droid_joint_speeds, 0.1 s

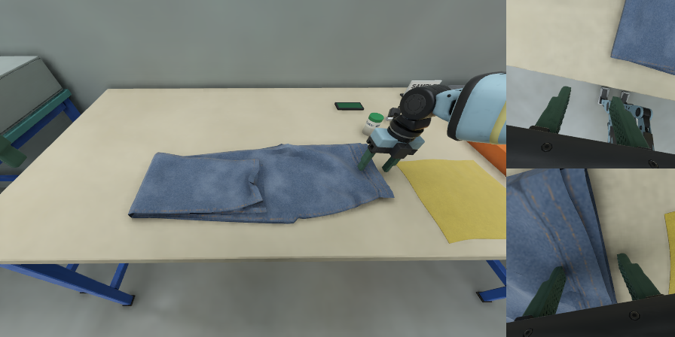R joints -46 136 54 74 113 -67 21, 600 -359 25, 0 8 -100, 0 -100 -8, 67. L joints -26 107 85 119 109 -106 48, 400 365 264, 9 0 -100, 0 -100 0, 50. Torso joints 377. Base. Head 0 48. Camera 204 0 457, 67 0 -74, 0 -100 0

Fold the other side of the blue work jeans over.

[-0.06, 0.01, -0.01, -0.02, -0.01, 0.06, -0.01, 0.39, 0.00, 0.00, 0.00, 0.00, 0.00, 0.00, 0.00, 0.54, 0.000, 0.000, 0.000, 0.00, 0.00, 0.00]
